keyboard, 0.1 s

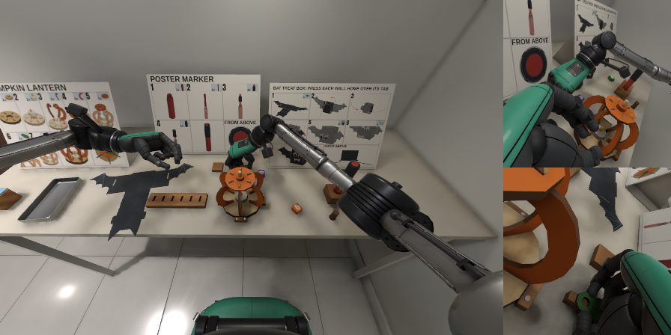R -46 481 434, -4 100 1, -100 -4 1, 8, tips 18 30 106, 18 63 108, 6 44 67, -10 40 60, -21 38 54. L -218 323 318, 70 41 -58, -64 2 -77, 15, tips 15 -32 124, 24 -62 125, 7 -62 125, -10 -40 66, -22 -39 60. Base. Head 0 40. Camera 487, 0 74 68, 100 0 0

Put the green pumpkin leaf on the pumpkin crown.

R> x8 L> x1
